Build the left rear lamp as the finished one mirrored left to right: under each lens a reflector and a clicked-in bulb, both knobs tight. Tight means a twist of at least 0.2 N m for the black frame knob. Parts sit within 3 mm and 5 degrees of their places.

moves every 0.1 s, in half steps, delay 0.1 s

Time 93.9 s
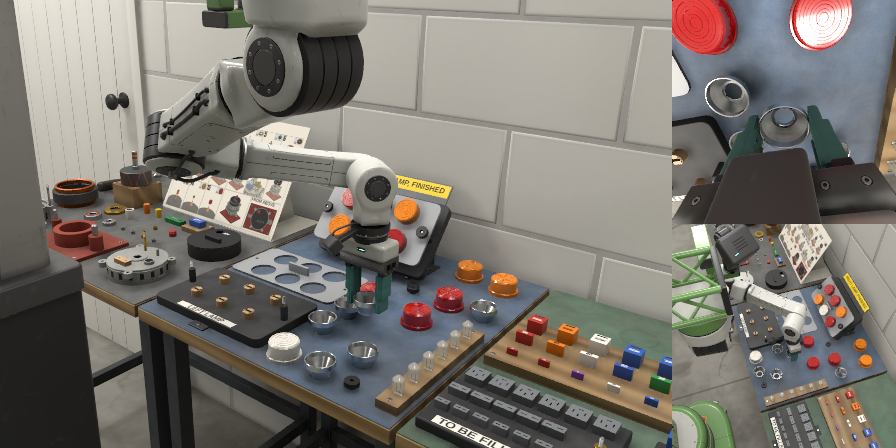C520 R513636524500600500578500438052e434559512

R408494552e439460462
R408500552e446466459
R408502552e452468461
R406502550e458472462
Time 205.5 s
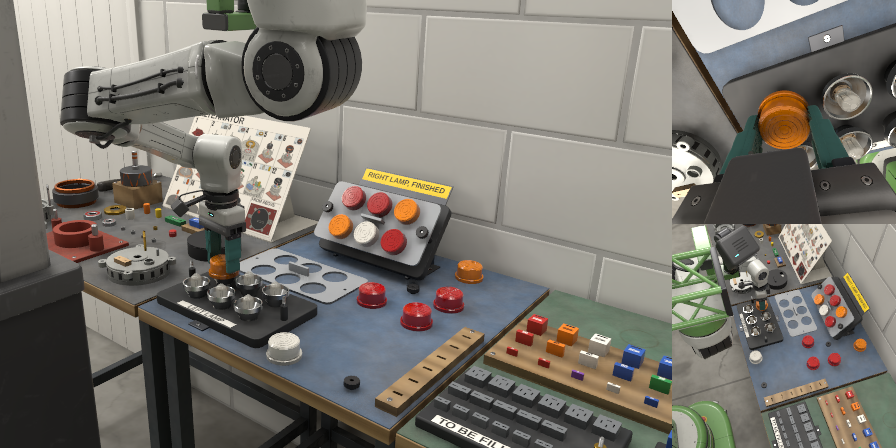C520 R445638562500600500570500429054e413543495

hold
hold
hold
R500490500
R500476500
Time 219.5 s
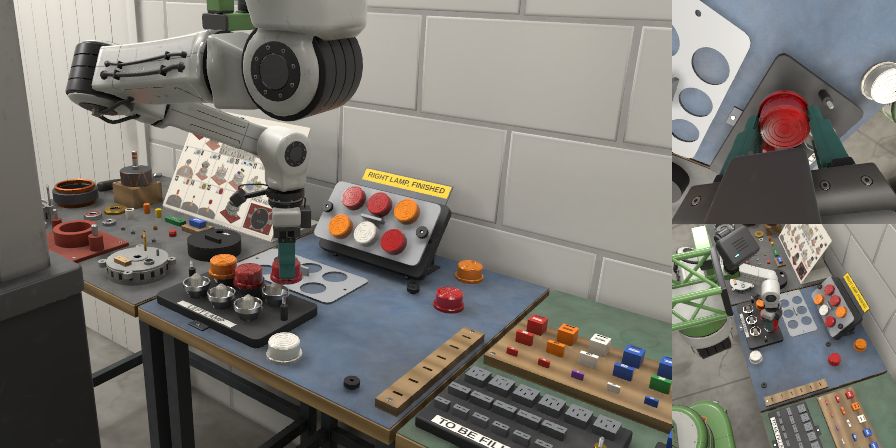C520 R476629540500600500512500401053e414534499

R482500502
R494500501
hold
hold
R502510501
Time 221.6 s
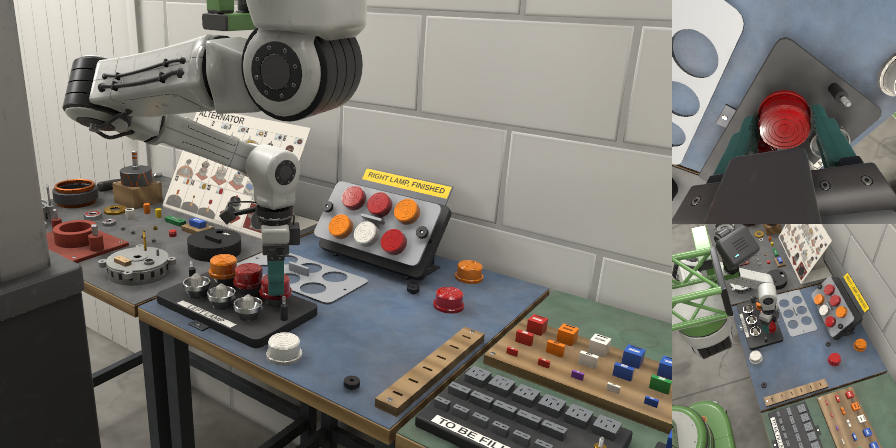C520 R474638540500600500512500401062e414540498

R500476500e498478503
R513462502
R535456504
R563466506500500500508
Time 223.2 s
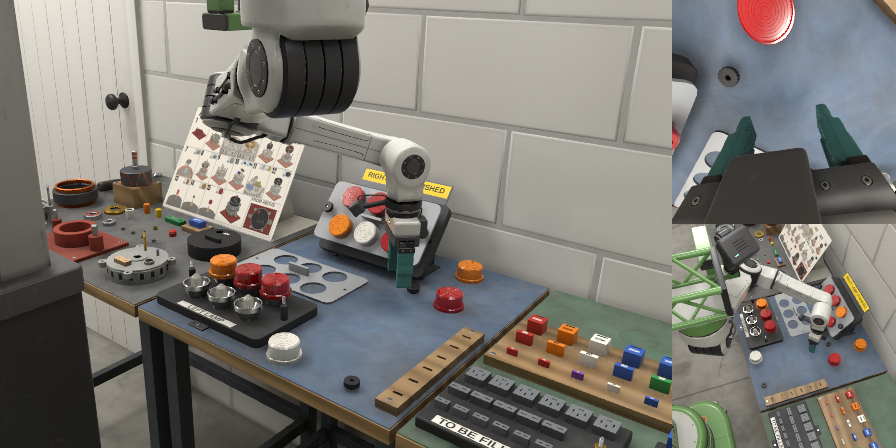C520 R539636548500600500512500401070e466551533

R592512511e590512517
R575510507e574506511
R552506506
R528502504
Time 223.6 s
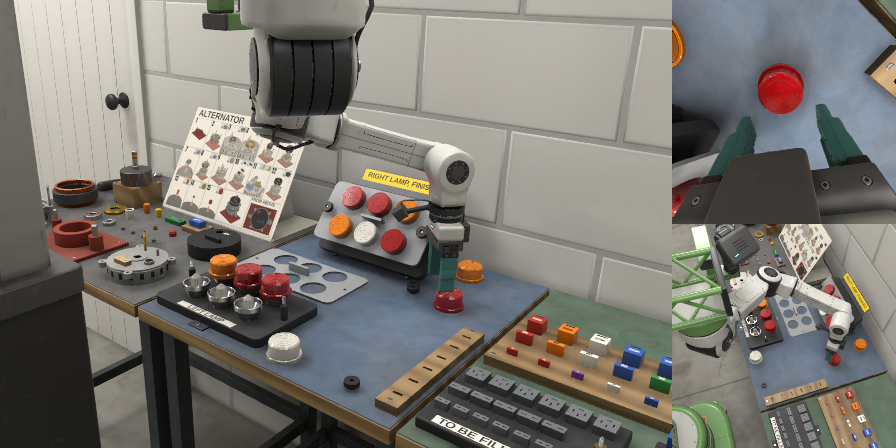C520 R558639549500600500512500401070e482553536

hold
hold
hold
hold
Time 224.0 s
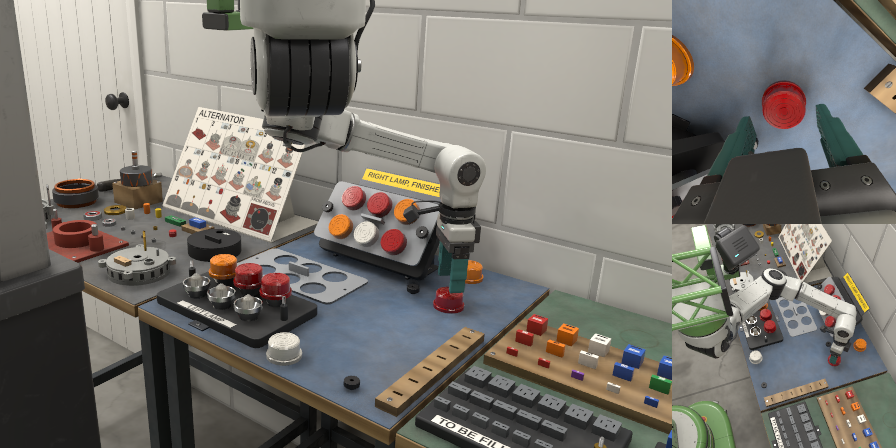C520 R560639550500600500512500401070e483553536

R500508500
R500520500
R500534500
R500538500
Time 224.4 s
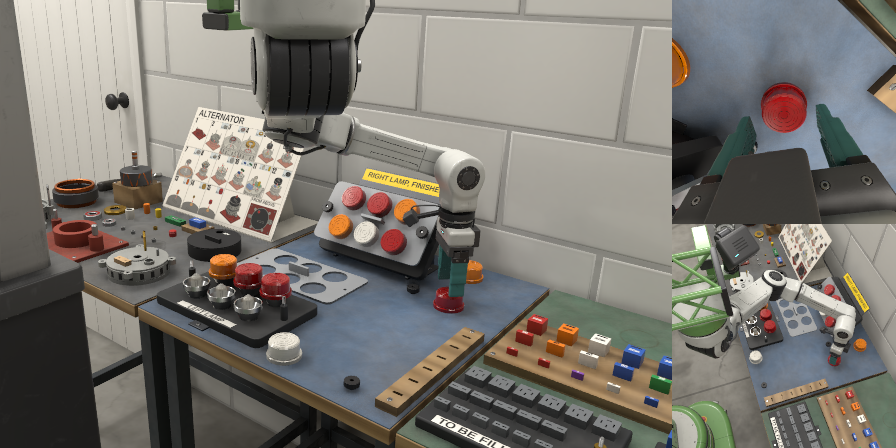C520 R560643550500600500512500401070e484556535

R500532500
R500520500
R500508500
hold
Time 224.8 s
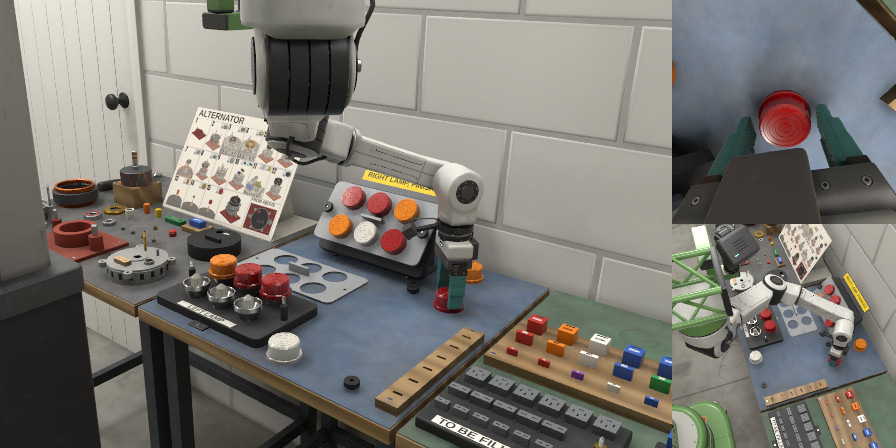C520 R560648550500600500512500401070e485559534

hold
R500500500500500500480
hold
hold
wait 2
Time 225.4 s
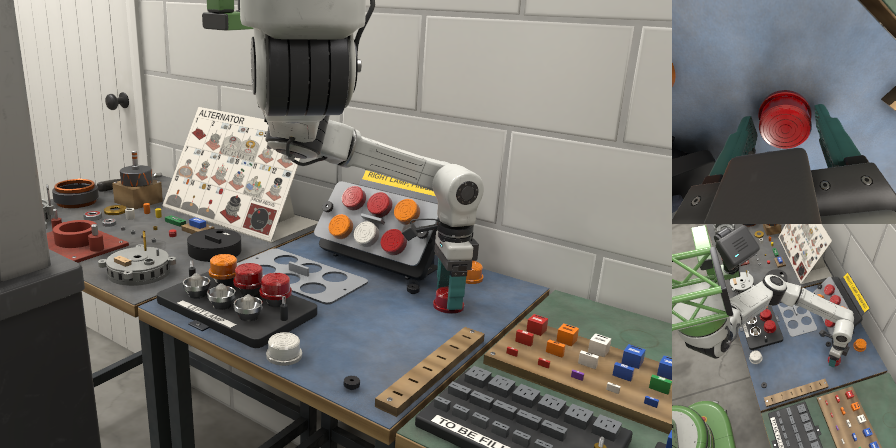C520 R560648550500600500512500401059e485559534

hold
R498490499
R498476499500500500496
R496452499e488470511
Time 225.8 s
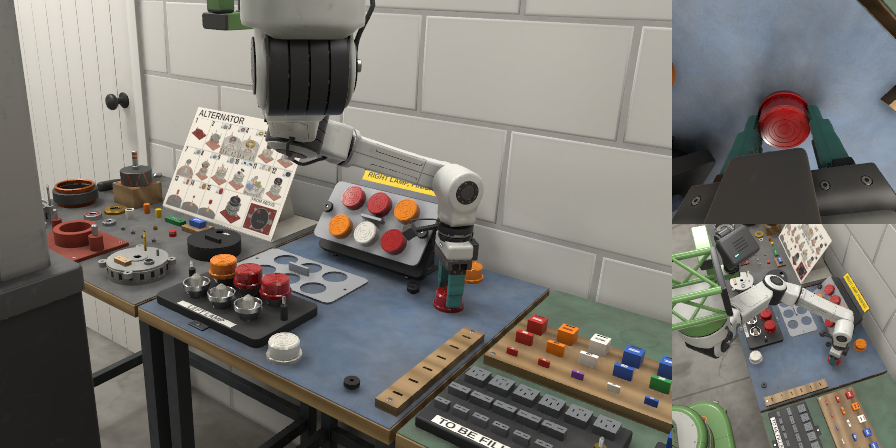C520 R560647550500600500512500401053e484558534

R491424499e480454516
R470412494e456450512
R443420488e433456503
R419444484e413464493
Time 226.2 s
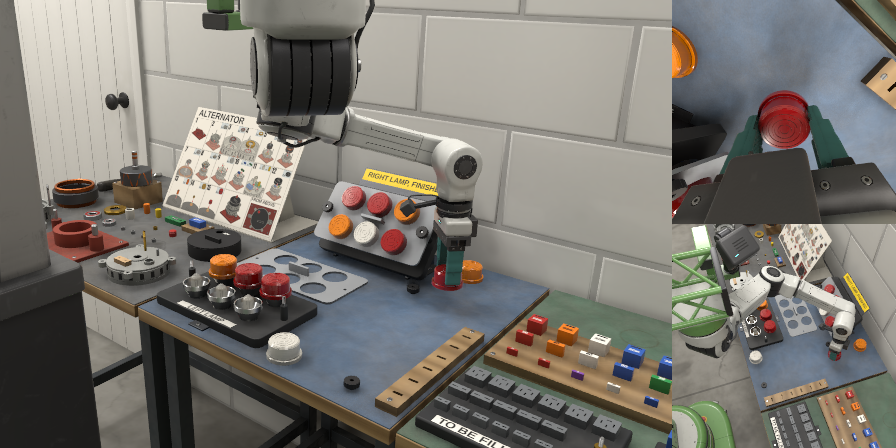C520 R555632549500600501512500401053e474548537

R403470483e406474483
R397490482e402482473
R395498481
R394500482
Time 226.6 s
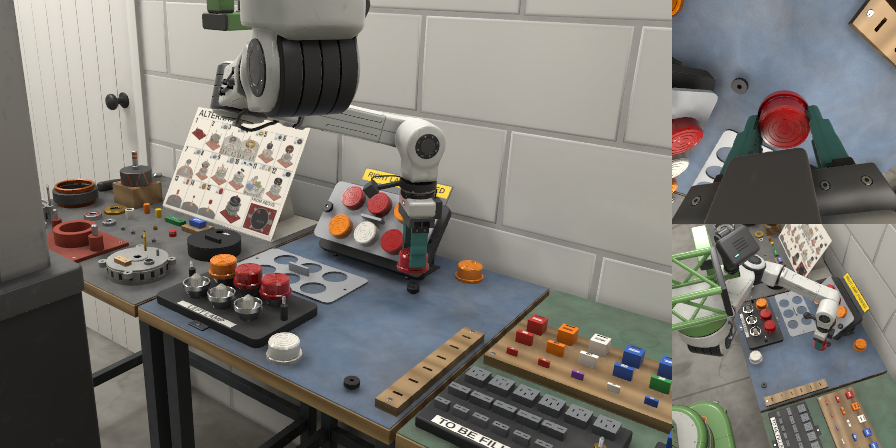C520 R535626546500600500512500401053e453543531

R394500482
R394500482
R394498487e415478443
R393500491e417472440
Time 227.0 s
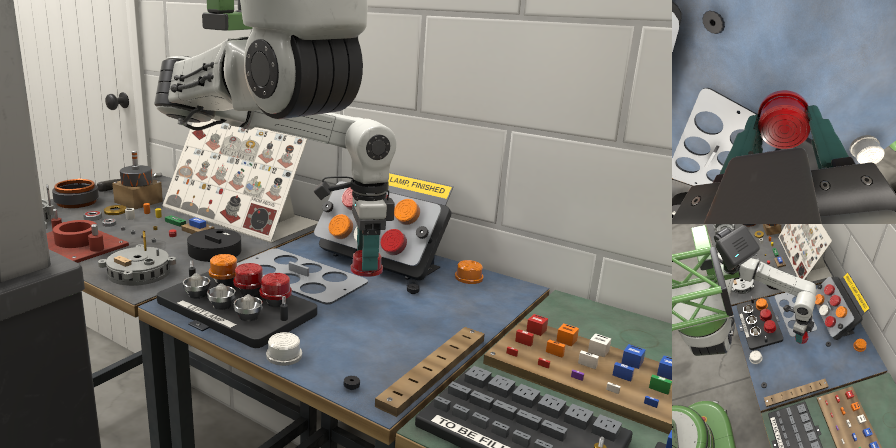C520 R512626542500600500512500401053e434540520

R393500494
R393500498
R392498503
R393500506
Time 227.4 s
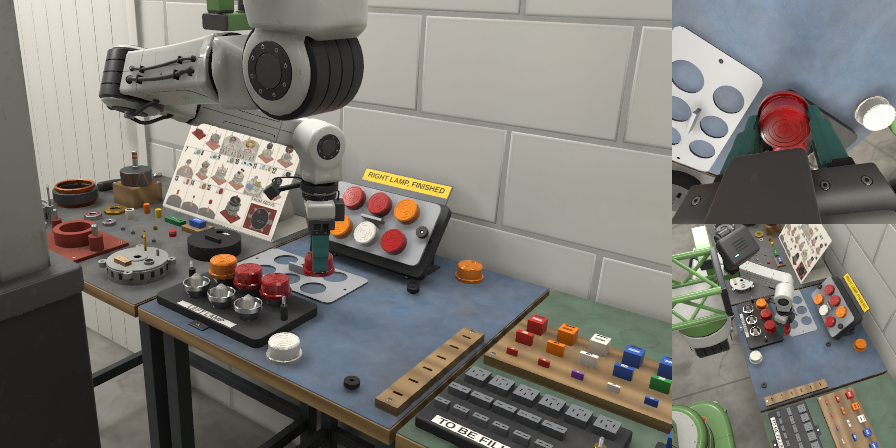C520 R489626541500600500512500401053e418536505

R393500508
R393498513e459480439
R392498514e468478447
R393500515
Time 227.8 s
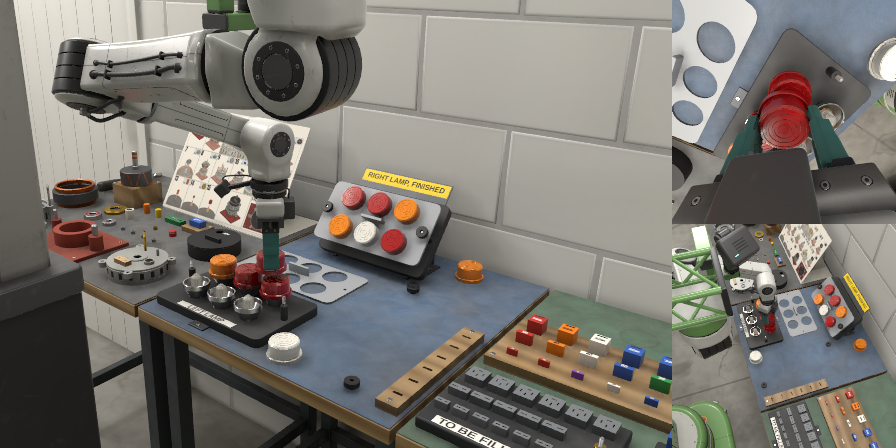C520 R465626544500600500512500401053e409532492

R395502514
R399504514
R405508513
R424512509
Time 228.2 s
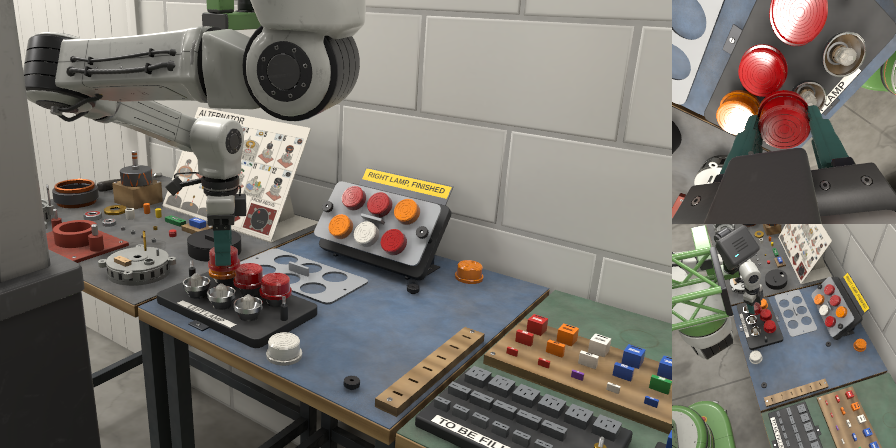C520 R443627547500600500512500401053e405532482

R452514507
R476512503e499504497
Re501496503
R498500499
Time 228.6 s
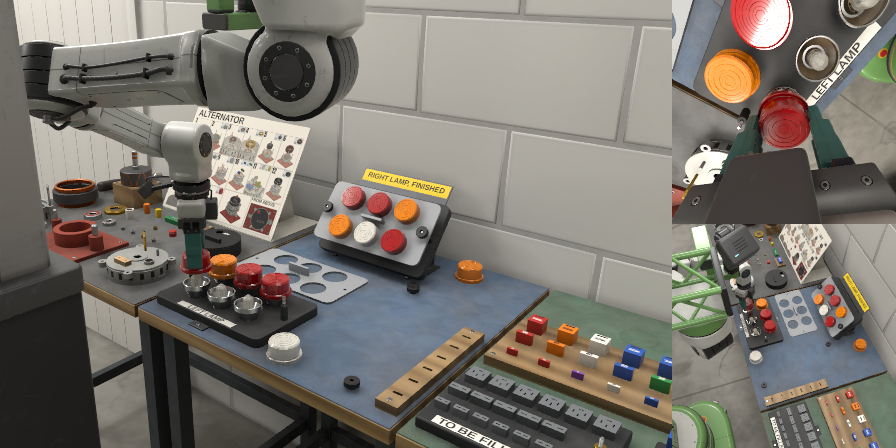C520 R434629548500600500512500401053e404533481

hold
hold
R502510501
R502522501
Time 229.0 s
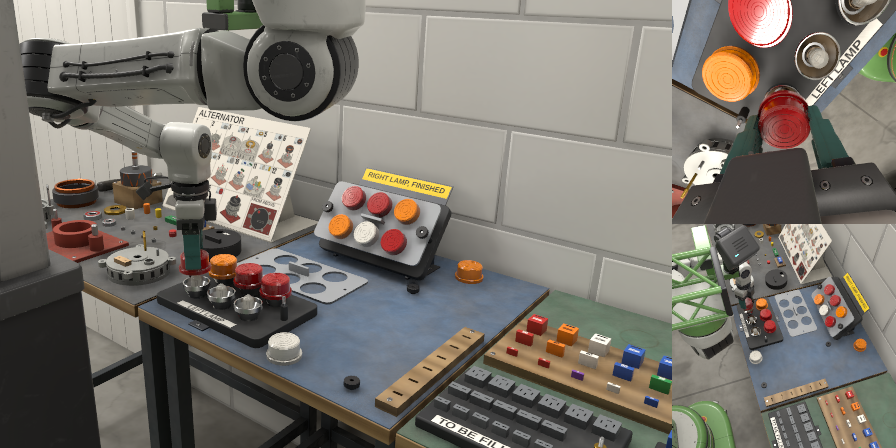C520 R434630548500600500512500401053e404533481

R502532501
R500534500
R501528498
R500518500
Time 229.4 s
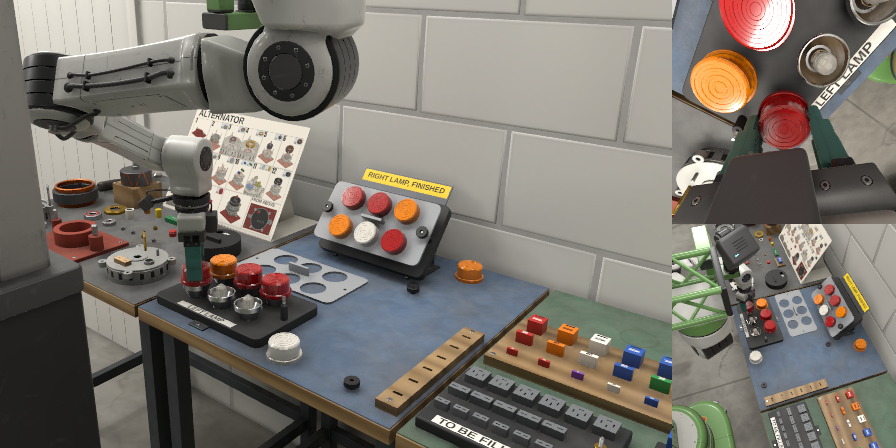C520 R434637548500600500512500401053e405538482

R500508500
hold
R500500500
hold
R500500500500500500510
R500500500500500500509
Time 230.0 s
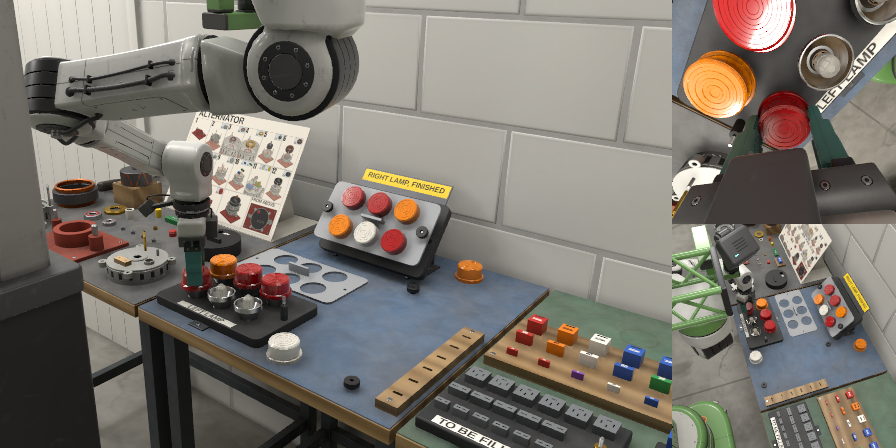C520 R434638548500600500512500401053e405539482

hold
hold
hold
hold
R500496500
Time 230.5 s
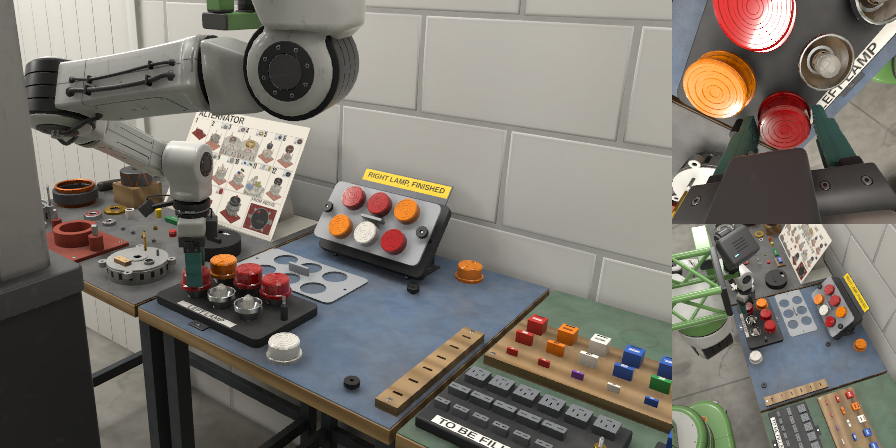C520 R434638548500600500512500401062e406539482

R501482498
R507466497
R530456491
R557458483500500500508e499468509
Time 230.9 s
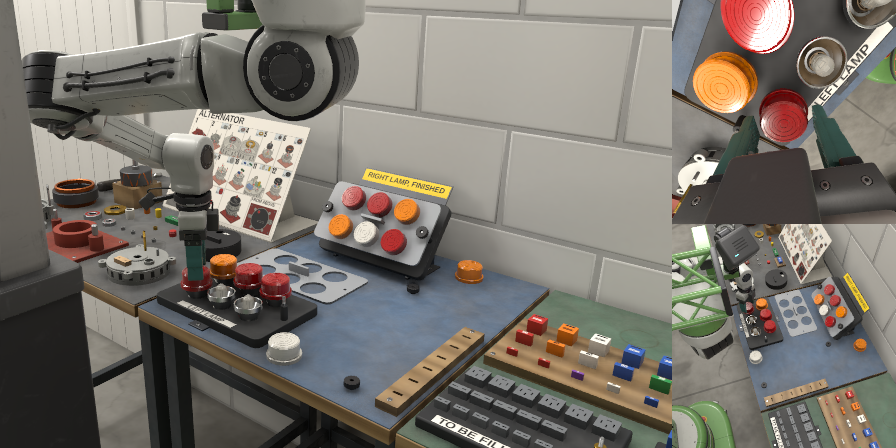C520 R437632547500600500512500401062e405535481

R580478467e503478514
R591498450e506492516
R589508432
R579508421
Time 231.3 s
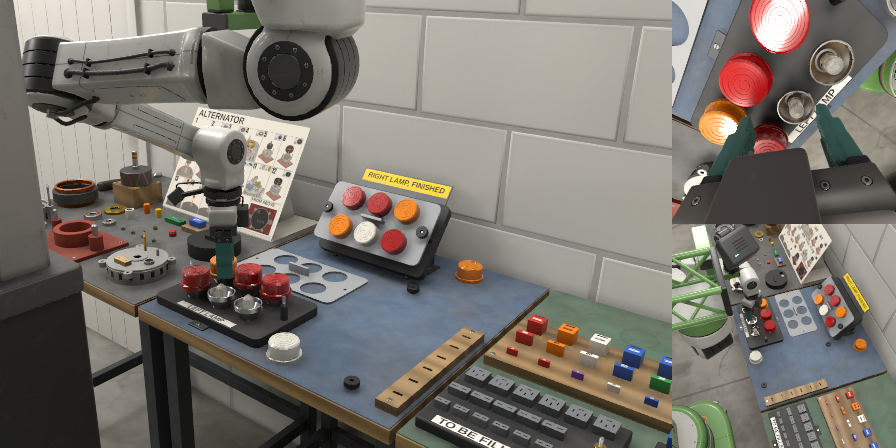C520 R455630537500600500512500401070e405532483

R570508412
R567510407
R563510405
R560512406
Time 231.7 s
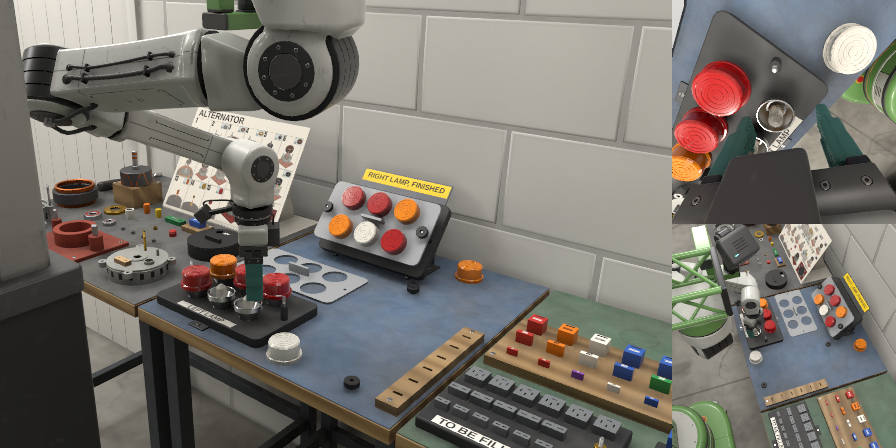C520 R469632518500600500512500401070e405536481

R558520413
R551526423
R537528445
R522524471
